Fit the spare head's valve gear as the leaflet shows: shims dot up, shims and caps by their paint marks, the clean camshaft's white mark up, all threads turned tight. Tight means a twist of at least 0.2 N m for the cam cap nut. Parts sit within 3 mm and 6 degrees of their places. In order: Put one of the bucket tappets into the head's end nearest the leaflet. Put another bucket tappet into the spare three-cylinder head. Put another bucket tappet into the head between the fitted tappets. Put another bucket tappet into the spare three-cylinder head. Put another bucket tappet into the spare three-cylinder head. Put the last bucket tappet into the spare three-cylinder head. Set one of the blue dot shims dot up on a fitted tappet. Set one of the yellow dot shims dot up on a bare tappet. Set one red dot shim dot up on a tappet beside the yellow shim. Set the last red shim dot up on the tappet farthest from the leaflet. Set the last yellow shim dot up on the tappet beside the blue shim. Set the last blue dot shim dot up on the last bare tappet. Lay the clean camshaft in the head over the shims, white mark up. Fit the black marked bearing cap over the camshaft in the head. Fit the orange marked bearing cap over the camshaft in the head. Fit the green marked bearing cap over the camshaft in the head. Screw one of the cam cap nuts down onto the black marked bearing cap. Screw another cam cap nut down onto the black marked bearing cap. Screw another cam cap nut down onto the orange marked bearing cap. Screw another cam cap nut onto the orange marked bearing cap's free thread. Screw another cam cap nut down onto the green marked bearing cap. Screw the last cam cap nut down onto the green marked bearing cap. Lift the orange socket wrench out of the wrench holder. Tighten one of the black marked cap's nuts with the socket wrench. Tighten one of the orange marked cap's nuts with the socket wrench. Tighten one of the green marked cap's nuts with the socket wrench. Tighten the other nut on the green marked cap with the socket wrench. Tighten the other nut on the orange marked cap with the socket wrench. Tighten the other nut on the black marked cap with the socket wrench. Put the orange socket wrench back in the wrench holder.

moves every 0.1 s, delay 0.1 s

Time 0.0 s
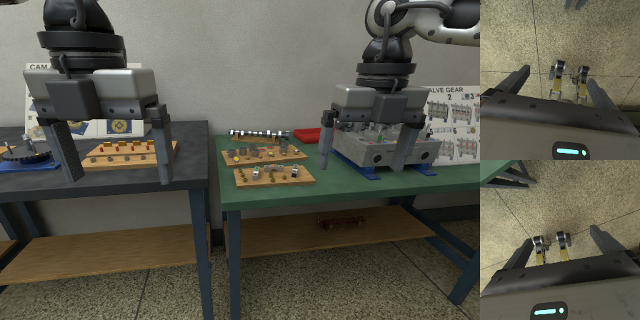C525 R548542334500600500600500494110e593500279 L459536313500600500600500495110e399493275 E503525

hold
R500498500 L500498500
R500493500e500493500 L500493500e500493500
R500487500e500486500 L500487500e500486500
R500481500e500481500 L500481500e500481500
R500476500e499479500 L500476500e501479500
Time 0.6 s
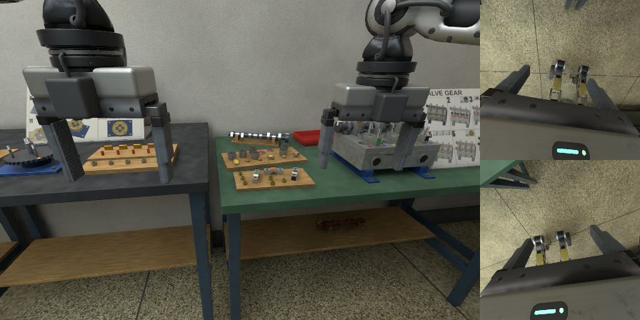C525 R548542334500600500600500494110e593501279 L459535313500600500600500495110e399494275 E503525

R500474500e499478500 L500474500e501478500
R500477500e500478500 L500477500e500479500
R500480500e500479500 L500480500e500479500
R500480500e500480500 L500480500e500479500
R500480500e500480500 L500479500e500479500
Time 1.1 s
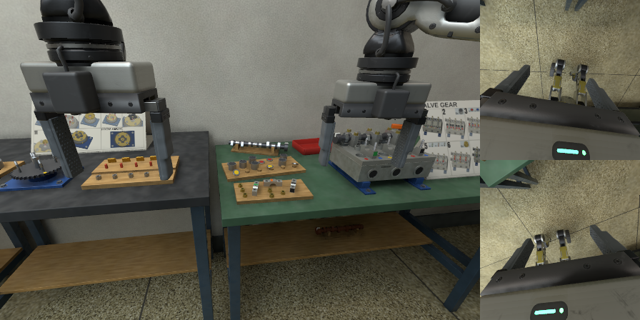C525 R548540334500600500600500494110e592501279 L459534313500600500600500495110e399494275 E503525

R500480500e500479500 L500479500e500479500
R500480500e500479500 L500480500e500480500
R500479500e500480500 L500480500e500480500
R500480500e500480500 L500481500e500480500
R500481500e500480500 L500481500e500480500
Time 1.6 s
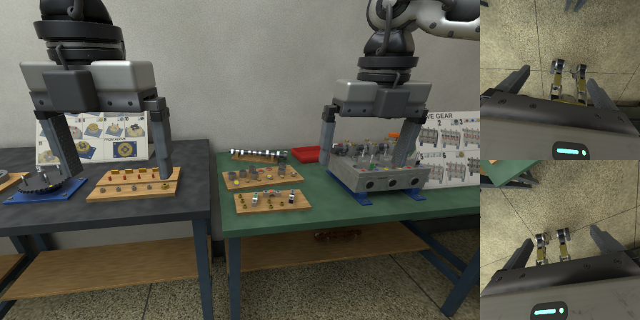C525 R548540334500600500600500494110e592501279 L459534313500600500600500495110e399494275 E503525

R500481500e500480500 L500481500e500480500
R500482500e501481500 L500482500e499481500
R500486500e502482500 L500486500e498482501
R500493500e501489500 L500492500e499488501
R500498500
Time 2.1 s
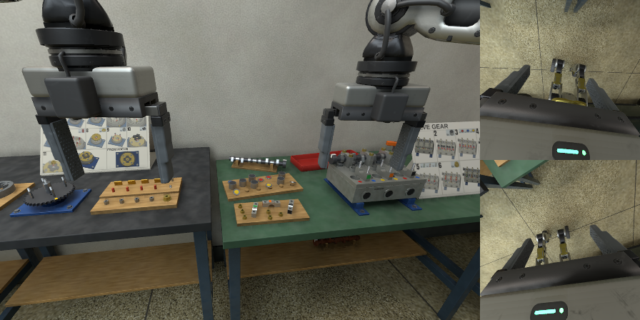C525 R548542334500600500600500495110e593501279 L460536313500600500600500495110e399494275 E503525

hold
hold
hold
L500500500
B501500498
B503500491
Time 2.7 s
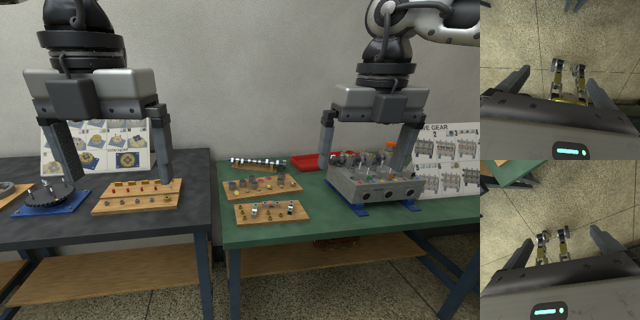C525 R548542334500600500600500494110e593500279 L459536313500600500600500495110e399493275 E503525

B506500481
B510500472
R501500500 L501500501 B513500464
R501500500 B516499455
R501500500 B518499447
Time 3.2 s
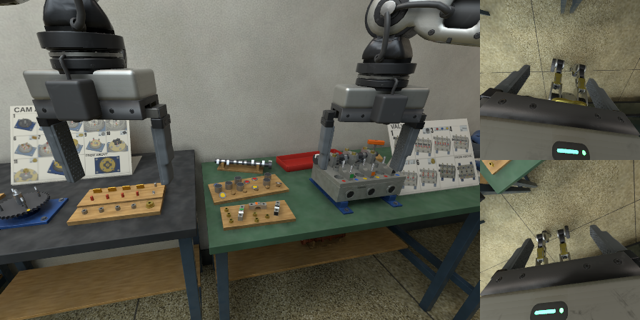C525 R548542334500600500600500494110e593500279 L460536313500600500600500495110e399493276 E503525

B521499441
R501500500 B523499435
B525498430
L501500500 B526498425
L502499500 B527498422
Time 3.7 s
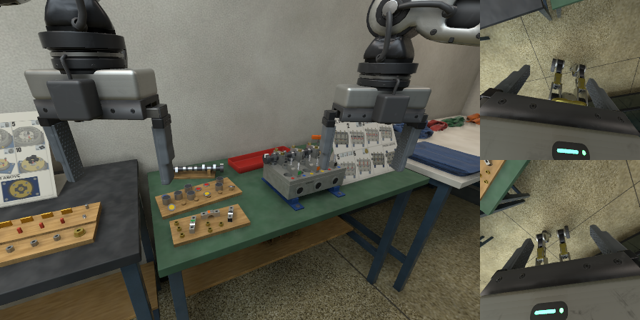C525 R548542334500600500600500494110e593500278 L460536313500600500600500494110e399493276 E503525

B528498419
B528498418
B528498418
B528498420
B528498422
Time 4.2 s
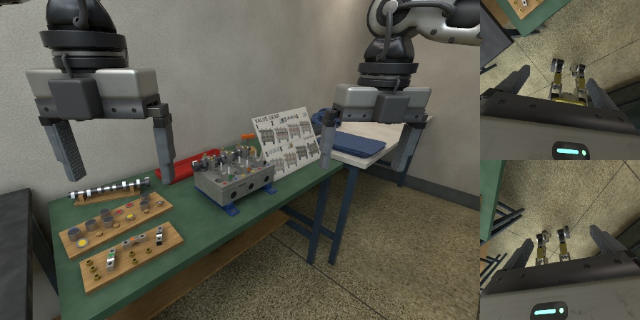C525 R548542334500600500600500494110e593500278 L460536313500600500600500494110e400493276 E503525

B527498424
B525498428
B523498434
B521499440
L499500500 B518499446
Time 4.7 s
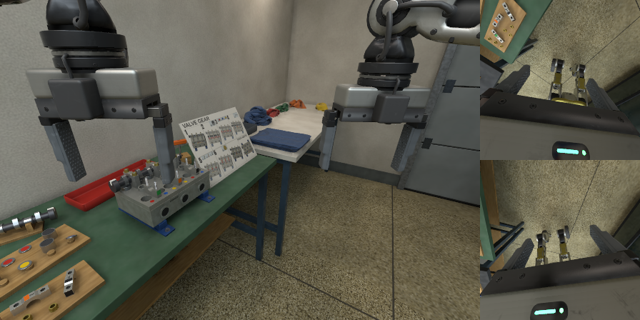C525 R548542334500600500600500494110e593500278 L460536313500600500600500495110e399493276 E503525

B516499454
B513499462
R499500500 B510500470
L499500499 B507500479
B504500489
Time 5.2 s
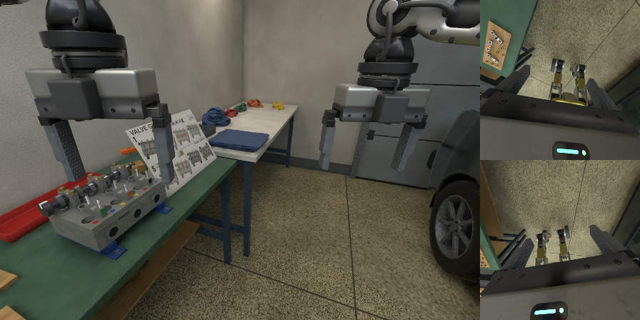C525 R548542334500600500600500494110e593500278 L460536313500600500600500495110e399493275 E503525

R499500500 L499500499 B503500497
B507500502
B515500505
B525500507
B534501510
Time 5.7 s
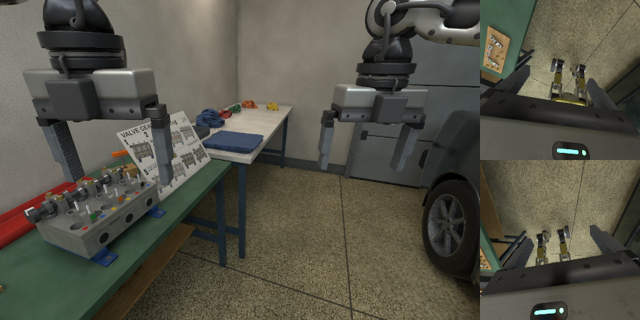C525 R548542334500600500600500494110e593500279 L459536313500600500600500495110e399493276 E503525

B541501512
B547501514
B554500515
B559501517
B564501518
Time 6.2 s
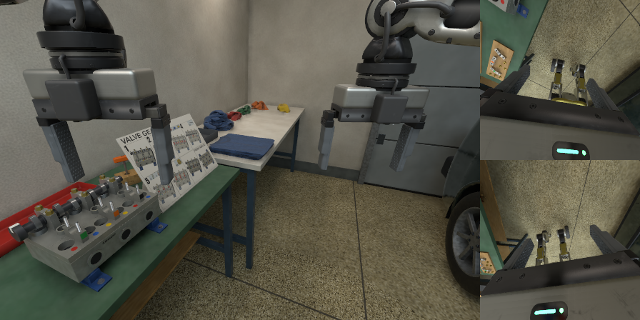C525 R548542334500600500600500494110e593500279 L459536313500600500600500495110e399493276 E503525

B567501519
B569501520
R500500501 B570501520
L499500500 B570502520
B569502520
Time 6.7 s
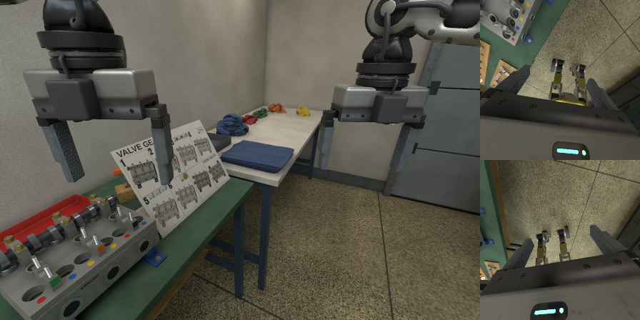C525 R548542334500600500600500494110e592500279 L459536313500600500600500495110e399493275 E503525

B567501520
B563501519
R501500499 B559501517
B554501515
B548500514
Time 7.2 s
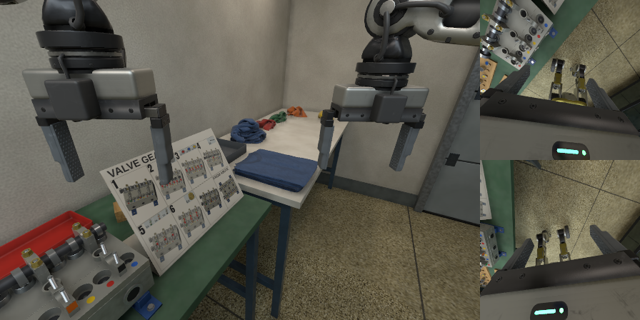C525 R548542334500600500600500494110e592500278 L459536313500600500600500495110e399493275 E503525

B541500512
B533500510
B525501507
B517500505
B508500502
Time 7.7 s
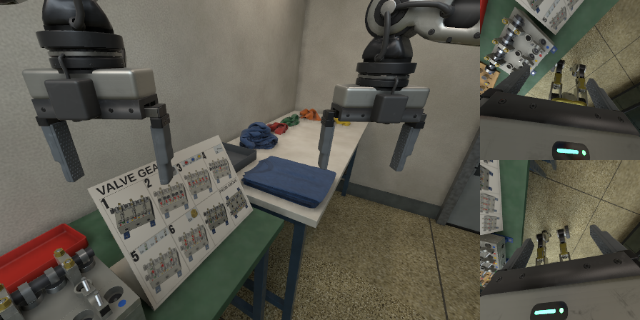C525 R548542334500600500600500494110e593500278 L459536313500600500600500495110e399493275 E503525

B502500503
B500500510
L500500500 B501500520
R499501501 B503500530
L499500500 B504500539
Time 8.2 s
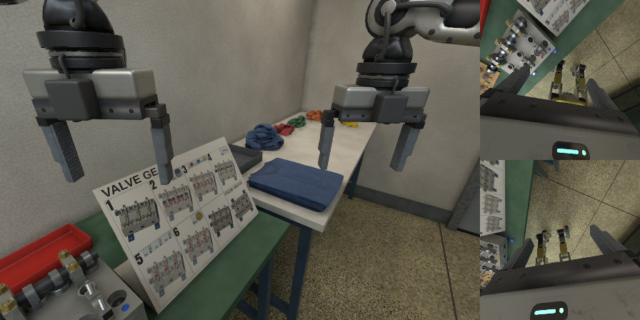C525 R548542334500600500600500494110e593500279 L459536313500600500600500494110e399493276 E503525

R499500501 B505500547
B506500555
R499500500 B506500562
B506501568
B507501572
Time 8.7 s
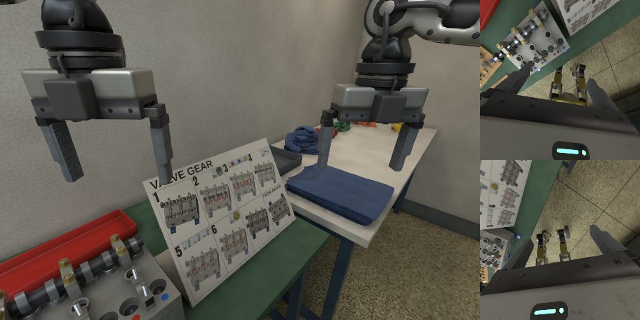C525 R548542334500600500600500494110e592500279 L459536313500600500600500495110e399493275 E503525

B507500576
B507500579
R500500500 B507501581
B508501582
L499500500 B508501581
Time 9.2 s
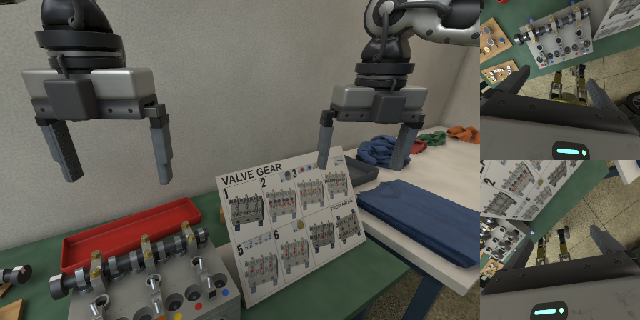C525 R547542334500600500600500494110e592500279 L459536313500600500600500495110e399493275 E503525

B507500579
B507500576
B507500572
B506501566
B505501560
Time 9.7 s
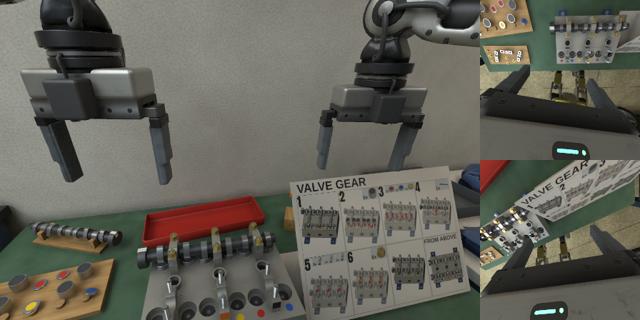C525 R547542334500600500600500494110e592500279 L459536313500600500600500495110e399493275 E503525

B505500553
L501500500 B504500545
R501500500 B504500537
R501500499 B503500528
B502500519
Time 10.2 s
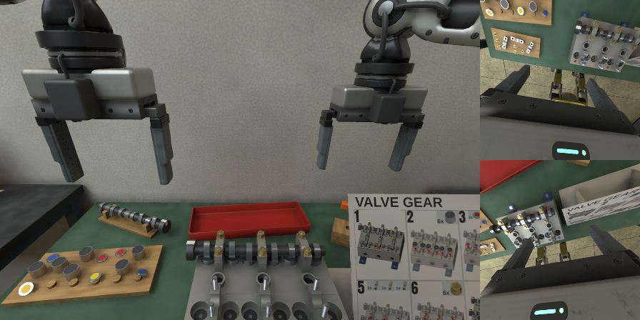C525 R547542334500600500600500494110e592500279 L459536313500600500600500494110e399493275 E503525

L501500500 B500500509
R501500500 L501500500
hold
R501500500
hold
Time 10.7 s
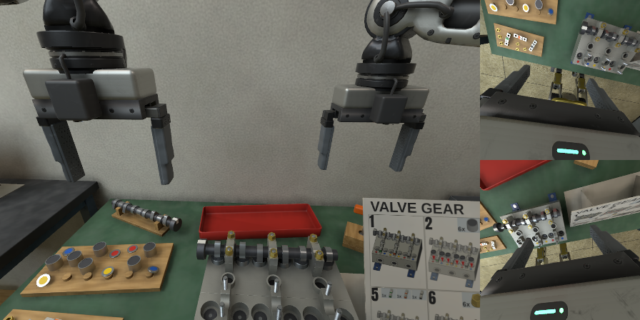C525 R548542334500600500600500494110e593500279 L459536313500600500600500494110e399493276 E503525

hold
hold
E505512
E516539
E528571
E537593
